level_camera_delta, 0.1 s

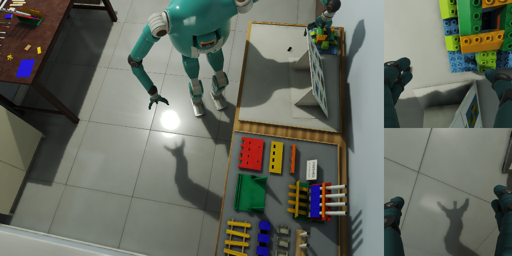R -466 1965 1084, -1 100 0, 96 1 28, 126, tips 0 -75 146, 12 74 147, -12 74 147. L 606 1417 1206, -8 100 3, 93 9 -37, 109, tips 0 64 146, 12 -62 147, -12 -62 147. Base. Camera 2304, -9 91 41, 99 10 0

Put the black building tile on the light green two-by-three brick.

R500500500i500500500m500500500 L464508519499539498485t500494500i500511500m500511500
